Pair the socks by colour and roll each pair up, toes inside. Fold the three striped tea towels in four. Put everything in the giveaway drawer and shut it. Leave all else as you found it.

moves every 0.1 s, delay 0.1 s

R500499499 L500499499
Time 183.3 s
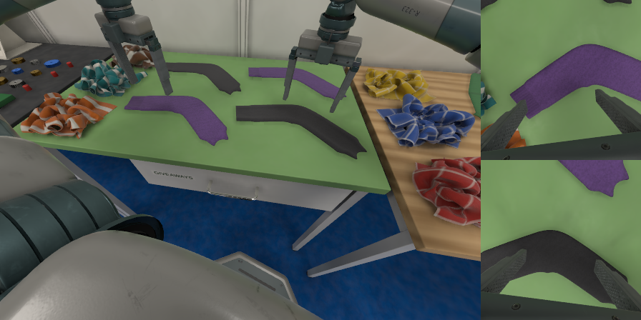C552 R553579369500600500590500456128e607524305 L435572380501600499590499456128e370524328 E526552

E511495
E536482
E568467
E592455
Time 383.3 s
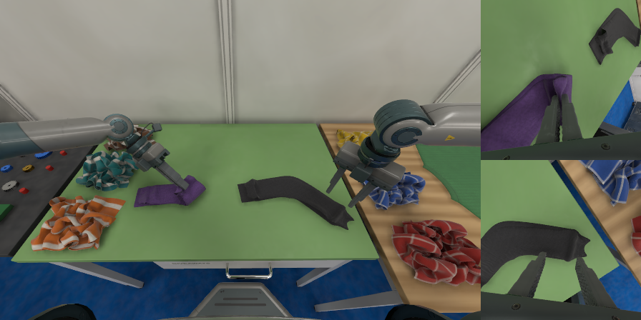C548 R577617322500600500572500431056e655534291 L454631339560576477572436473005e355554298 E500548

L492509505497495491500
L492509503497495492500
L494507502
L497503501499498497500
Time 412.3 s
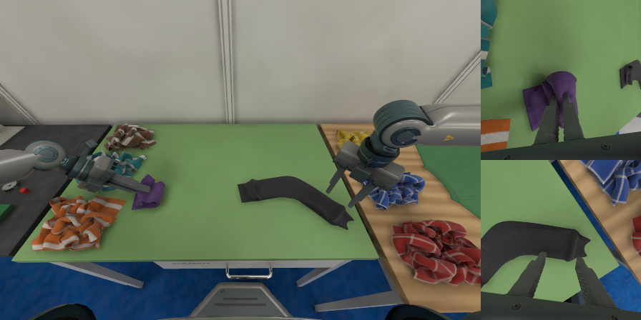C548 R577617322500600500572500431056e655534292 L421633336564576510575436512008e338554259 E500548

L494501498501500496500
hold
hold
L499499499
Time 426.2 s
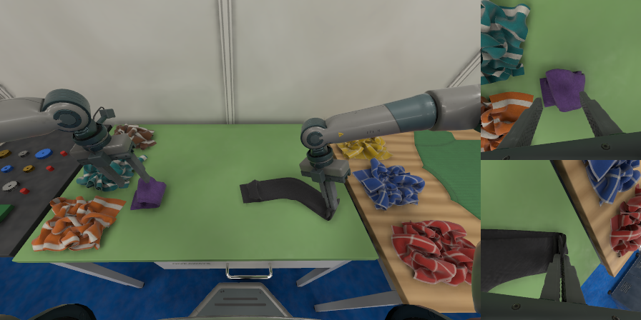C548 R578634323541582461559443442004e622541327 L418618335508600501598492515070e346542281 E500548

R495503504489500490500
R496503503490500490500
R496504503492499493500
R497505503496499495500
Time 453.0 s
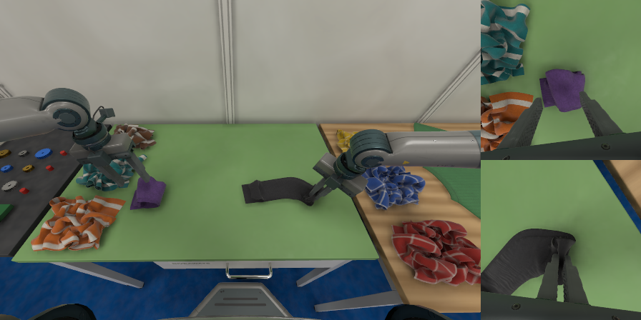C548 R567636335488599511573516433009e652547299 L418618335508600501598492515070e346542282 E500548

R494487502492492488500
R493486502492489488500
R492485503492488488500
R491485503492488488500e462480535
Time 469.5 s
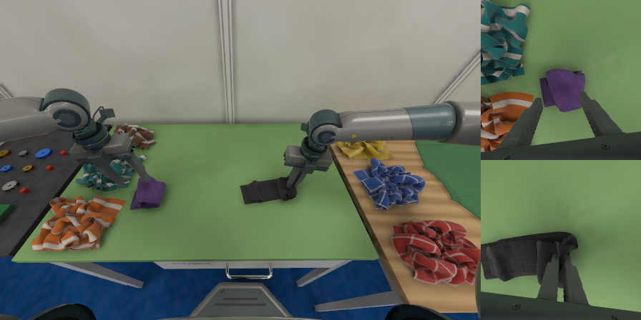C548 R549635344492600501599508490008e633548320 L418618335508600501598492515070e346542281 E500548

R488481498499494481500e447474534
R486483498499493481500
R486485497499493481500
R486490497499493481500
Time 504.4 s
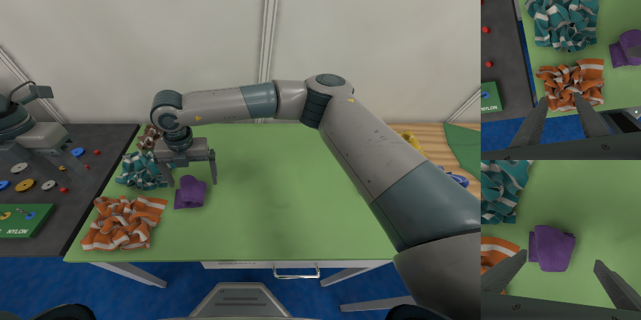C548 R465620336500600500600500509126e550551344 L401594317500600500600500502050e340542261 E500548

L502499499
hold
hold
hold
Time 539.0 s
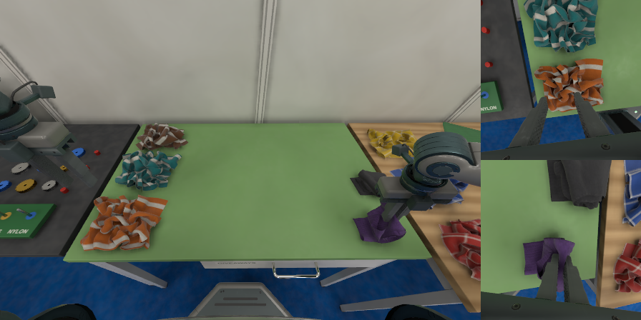C548 R612625310527596496595472486010e666553270 L401594317500600500600500502050e339542261 E500548

R483499502498497484500
R483501502498497484500e471502566
R484502501497497484500e467498566
R485502501498497484500e463494564
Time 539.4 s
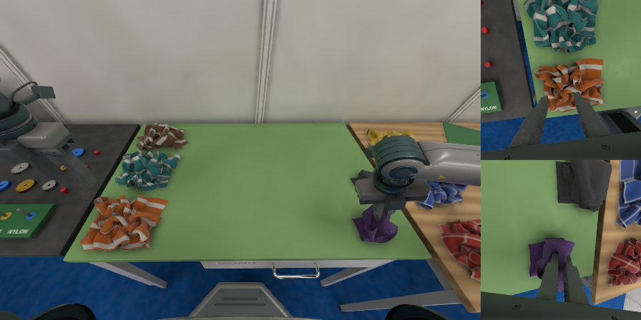C548 R607626311542591495590458489010e660554285 L401594317500600500600500502050e339542261 E500548

R487502501498497485500e461492559
R487503501499498487500e463492552
R488505500499498489500e466496544
R488506500499498491500e468498538
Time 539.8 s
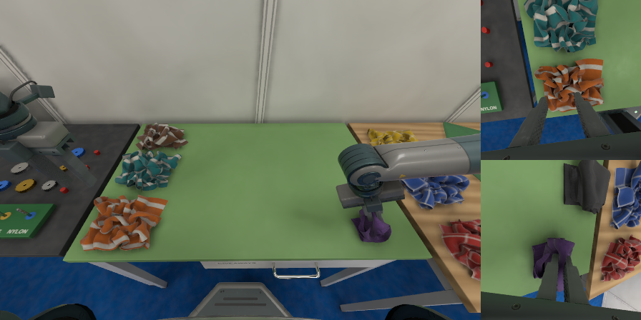C548 R602627311557582495582443493010e645551307 L401593317500600500600500502050e339542261 E500548

R489507500499498492500e468500534
R490508500499498492500e469499532
R491509500499498492500e468501530
R492510500499498492500e468503528
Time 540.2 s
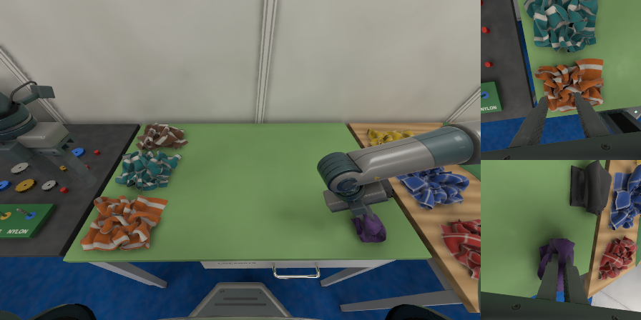C548 R599629312564577496577436495010e638552315 L401594317500600500600500502050e339542261 E500548

R493511500500499493500e470502525
R495508500500499495500
hold
hold
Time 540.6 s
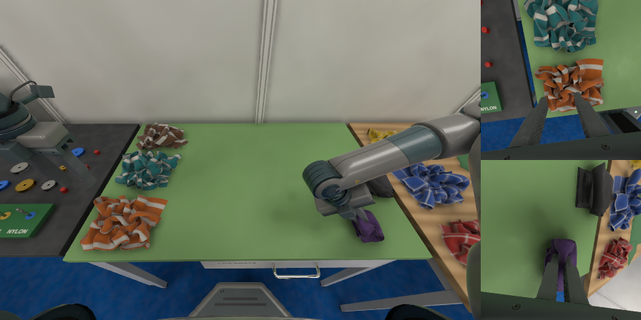C548 R597632312569572497572430496010e628552324 L401593317500600500600500502050e339542261 E500548

hold
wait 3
R502500499
hold
hold
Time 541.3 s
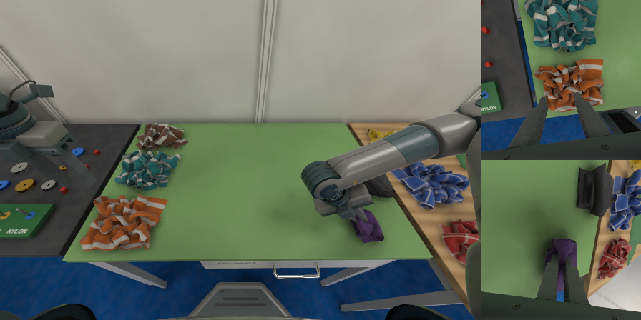C548 R597632312570572497572430496010e628552324 L401593317500600500600500502050e339542261 E500548

hold
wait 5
R502498499500500500510
R502497499500500501514e500489500
R502496499500500502500e501485499
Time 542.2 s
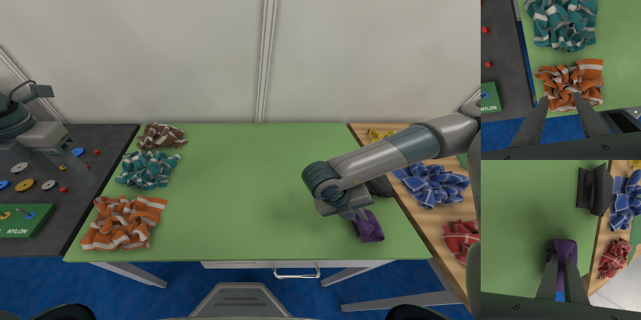C548 R597632312569572497572430496024e628551324 L401593317500600500600500502050e339542261 E500548

R502496500500500502508e500481500
R501496500500500502500e500482500
R500496499500500502500e500484500
R498496499500500503500e498485500
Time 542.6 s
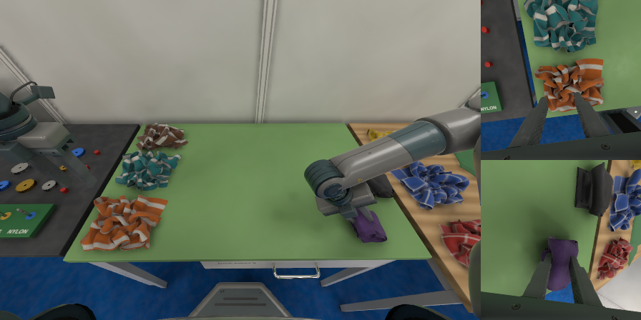C548 R597631312568573497573432496032e628546324 L401594317500600500600500502050e339542261 E500548

R495496500501500503500e497484502
R491496501501500504500e496488502
R488496501500501504500e495491503
R486496501500501504500e493493504
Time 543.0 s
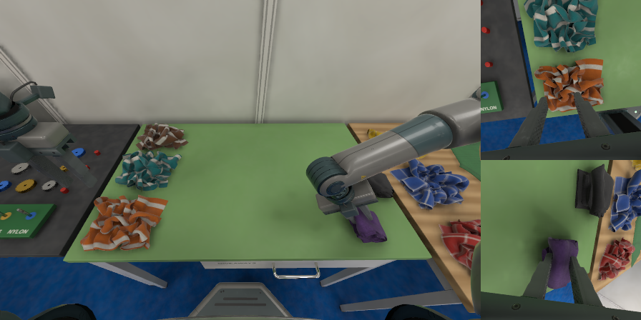C548 R596630312566575497575434496032e627542324 L401594317500600500600500502050e339542261 E500548

R485495501500500504500e495494504
R487495502500500504500e497496502
R489494503500500505504e502495498
R493494504501500508500e512491490
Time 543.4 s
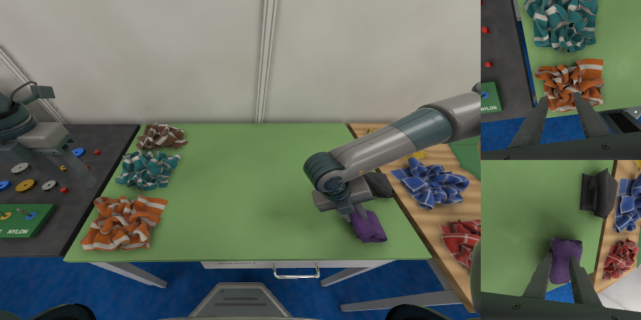C548 R591629313562578497578438496032e625540325 L401594317500600500600500502050e339542261 E500548

R495493506501500513503
R496491508502500516500
R497489510501500518504
R498487513502500518500
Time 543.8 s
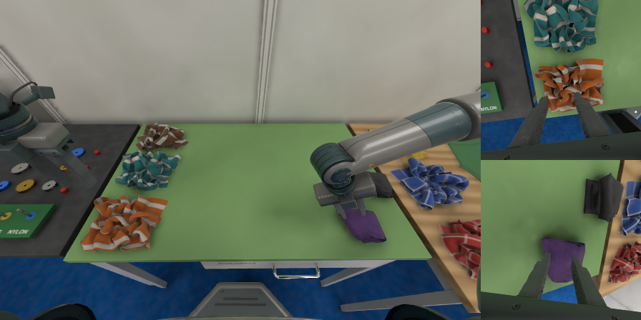C548 R589627315551586497586449495043e635537317 L401594317500600500600500502050e339542261 E500548

R499485516501500518503
R500483519502500518500
R501481521502500519504
R503479522502500519500
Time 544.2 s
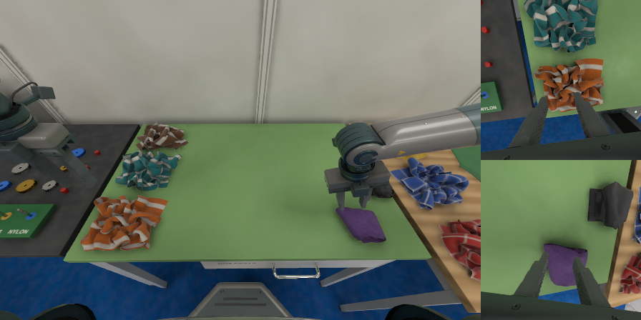C548 R588622320533594498594467495050e647535303 L401594317500600500600500502050e339542261 E500548

R504479522502500518500
R504484516501500513500
hold
hold
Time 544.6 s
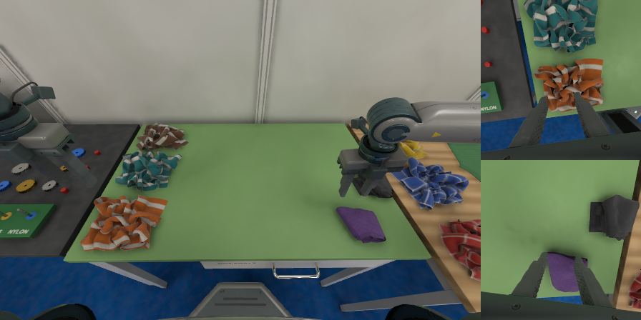C548 R589616327515599499599485495050e655535292 L401594317500600500600500502050e339542261 E500548

hold
hold
R500499499
hold
hold
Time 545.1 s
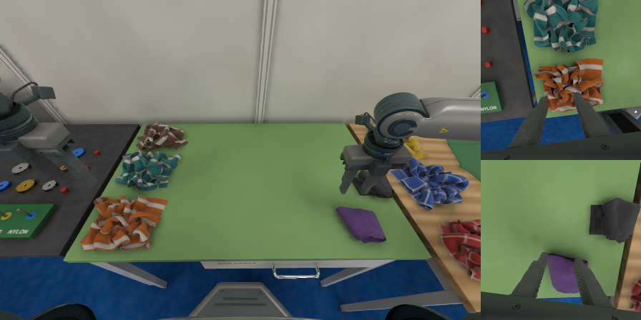C548 R589616327514599499599486494050e655535292 L401594317500600500600500502050e339542261 E500548

hold
R499499498
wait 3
R485496501500505501500 L498498500500502500500
R471492503501510501497e482489526 L496496500500504500497
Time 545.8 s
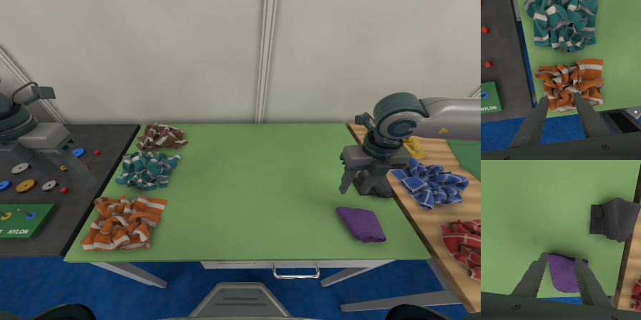C548 R588616327514599499599486494050e655535292 L401594317500600500600500502050e339542261 E500548

R458490505501514502500e473484536 L493495501500505500500
R453488505501515503500 L492495502500505500500
R451489504501515503500 L491495502500506500500
R451489503501516503500 L492495502500506500500
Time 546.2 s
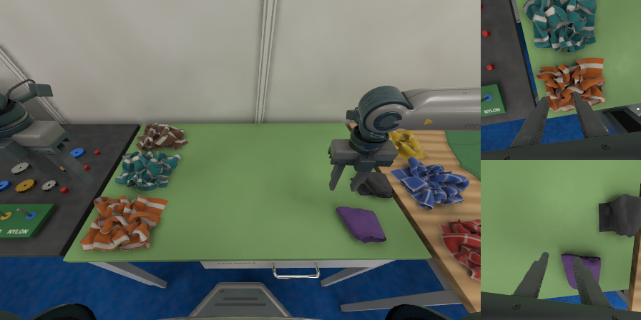C548 R576612329512599498597488480047e646530304 L399592318500600500600500497047e339542260 E500548

R452490503502516503500 L492495502500506500500
R451491503502516504497e465487532 L491495502500506500497
R451491503502516504500e465487530 L490495502500506500500
R451492503501516504500e463487529 L490495502500506500500
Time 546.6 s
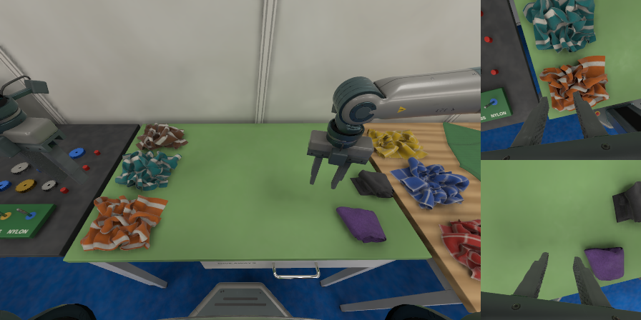C548 R562610330509600498593491465045e638527312 L397591318500600500600500491044e339542259 E500548

R451492502501516504500 L490495502500506500500
R451493502501516504497 L490495503500506501497
R450494501502516504500 L489495503501506501500
R450496501501516503500 L489496503501506500500
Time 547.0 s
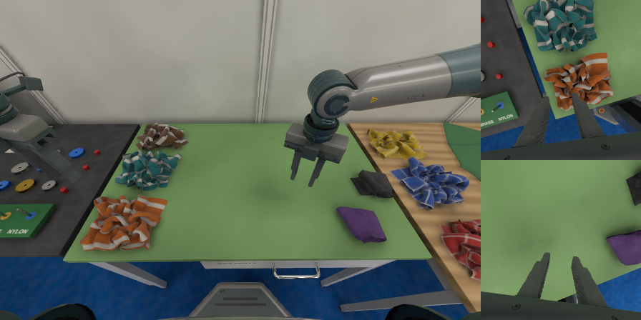C548 R547607331505600498586495449041e626523321 L393590319500600500599500484041e339543258 E500548

R450497500501516503500e458492524 L489496503500506500500
R450498499501516503500 L488496503500506500500
R450498499501516503500 L488496504500506501500
R449499499501517502496 L487497504500507501497
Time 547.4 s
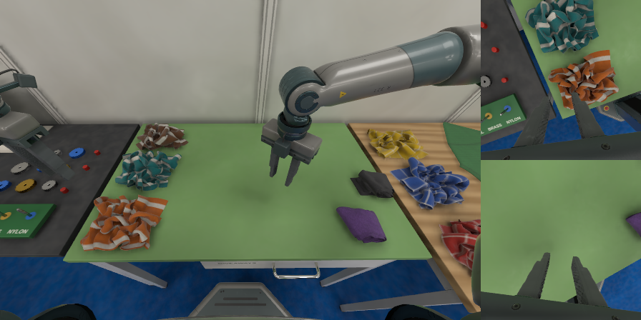C548 R528606331502600499574498433041e608520331 L389589321500600500597500477041e338543256 E500548

R448500498501517501500 L486497505500508500500
R446500497501517501500e444494518 L484497506500509500500
R444501497501517501500e442494516 L482496507500509500500
R444501496500517501497e441495513 L481496507500509500500
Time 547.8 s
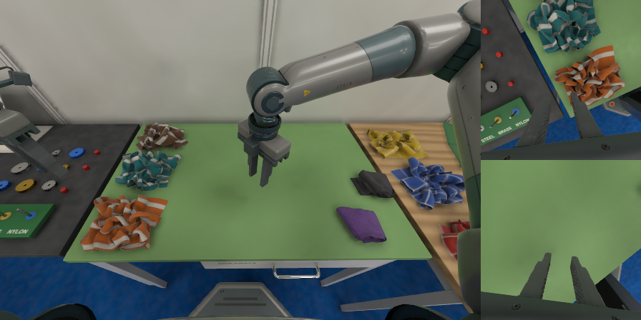C548 R511607331501600500560499420037e591518337 L384588323500600500595500468038e338544255 E500548

R443501496500517501500 L481496507500508501500
R443501496500517501500 L480496508500508501496
R443502496501517501500 L480496508501508501500
R444503496501518501497 L480497508501509500500
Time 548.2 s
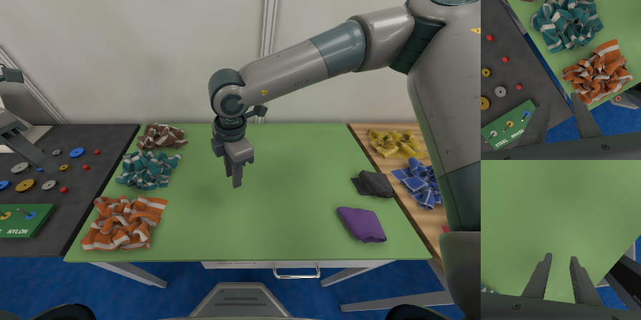C548 R496607330501600499546499411034e577517339 L378588325500600500592500460038e338544254 E500548

R445503496500518501500 L480497508500509500500
R445503496500518500500e443502499 L480497507500509500500
R447503496500517500500e445502497 L482497507500509501500
R449504496501517500497e447502495 L483497506500509501497
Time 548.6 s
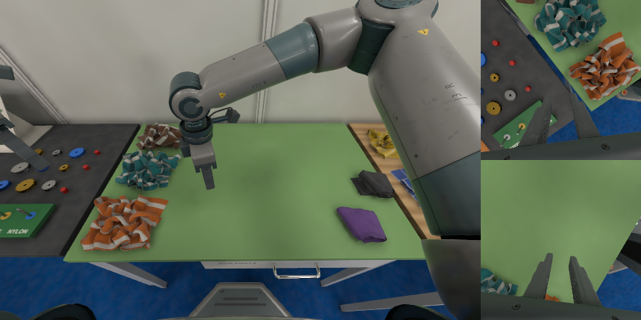C548 R475608329501600499525499403031e554517340 L371587328501600500587499450034e338544254 E500548

R451504495501517501500e451504494 L484497505500509501500
R454505495501517501500 L486497504500509500500
R457505495501517501500 L488498503500508500500
R460506496500517501500 L491498502501508500500
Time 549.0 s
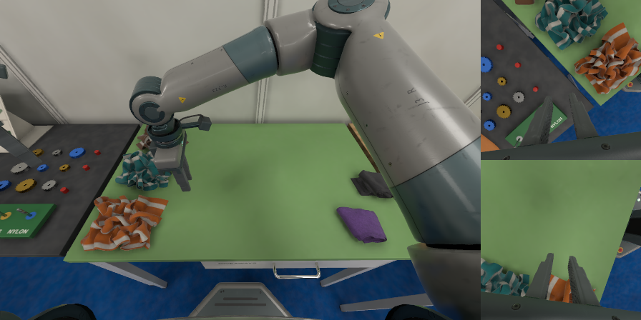C548 R460610328501600499506499400028e539519337 L366587330501600500581499442031e339544254 E500548

R462509496500513501500 L493498500501507501500
R464513496500509501500 L494498499500506501500
R465520496501506501500 L495499499500505500500
R466526496501505501500 L496499499500504500500
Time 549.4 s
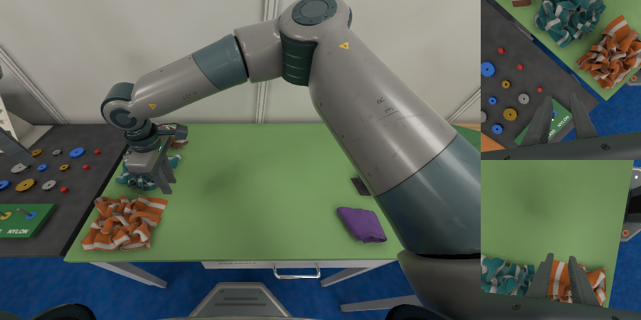C548 R447613327500600499492499400028e527523335 L363586331500600500577500436031e339545254 E500548

R468531496501504500500 L497499499500504500500
R472533496500504500500 L497498499500504500500
R478532497500504501500 L498498499500504500500
R485530497500504501500 L499498499500503500500
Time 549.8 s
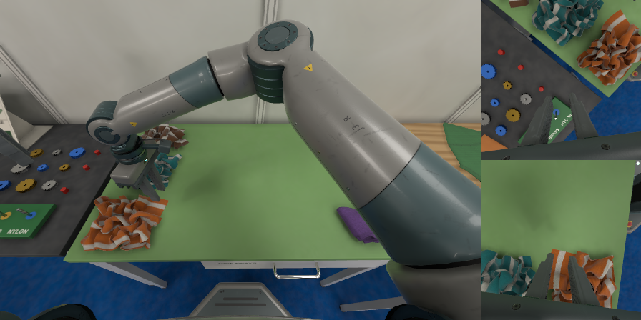C548 R437623325501600499487499401028e517531332 L362586331500600500574500433031e339545253 E500548

R492527498
R496524498e493524500 L501499499
R499521499e495523501
R500518498e498523502
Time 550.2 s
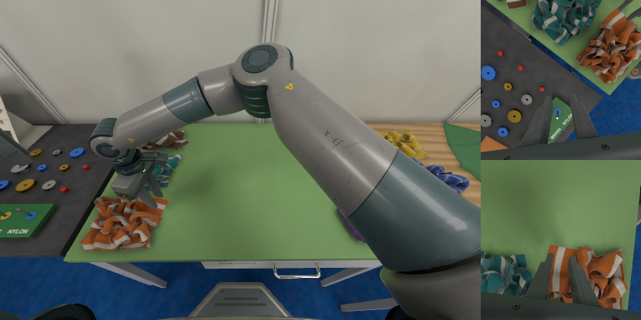C548 R434632325500600499484499401028e514537332 L361586331500600500572500431031e339545253 E500548

R501512499
hold
hold
hold
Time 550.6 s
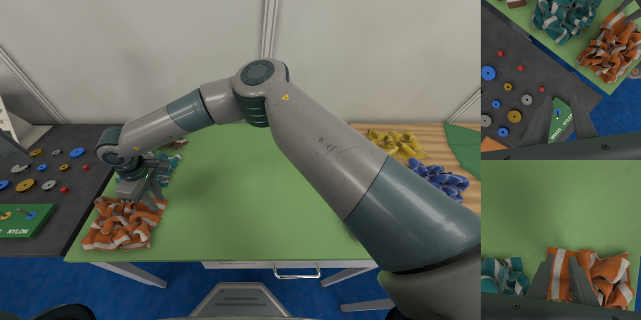C548 R434636325500600499484499401028e514541333 L361586331500600500572500431031e339545253 E500548

hold
hold
hold
R502498499
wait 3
R503500501501500500500
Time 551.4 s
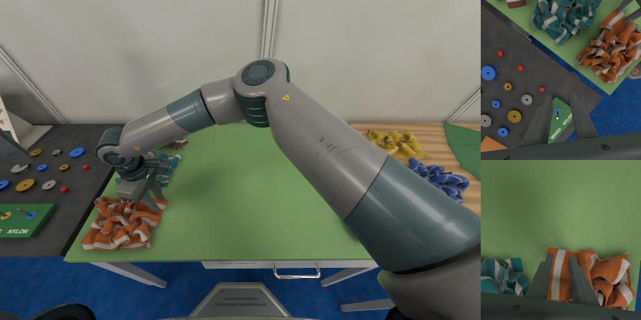C548 R434636325500600499485499401028e515541333 L361586331500600500572499431031e339545253 E500548

R504501503
R505503503
R504504503
R503504501
